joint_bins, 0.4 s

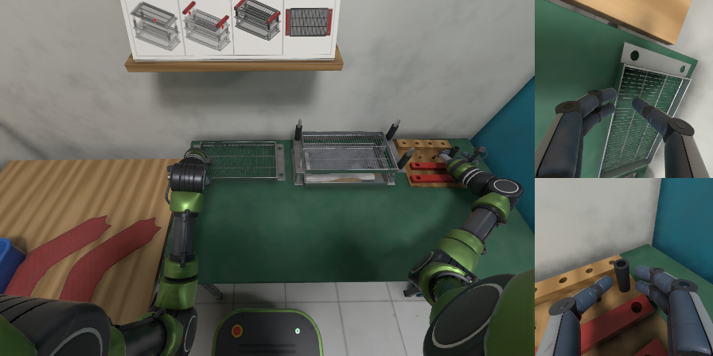R joints 50 30 65 70 -70 26, 662 -676 855, 84 -39 -37, -42 -91 0, 30, tips 0 -24 145, 12 24 146, -12 23 146. L joints -5 1 121 -14 -61 -167, 585 212 853, 38 5 -93, 91 14 38, 22, tips 0 20 146, 12 -18 147, -12 -19 146. Torso joints 514. Base. Head 0 55. Camera 106 -2 1509, 57 0 -82, 0 -100 0

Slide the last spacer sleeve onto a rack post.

126 135 113 130 132 121 62 128 128 128 128 128 128 128 128 128 128 128 128 128 128 128 45 128 128 128 128 128 128 128 128 128 128 128 128 128 128 128
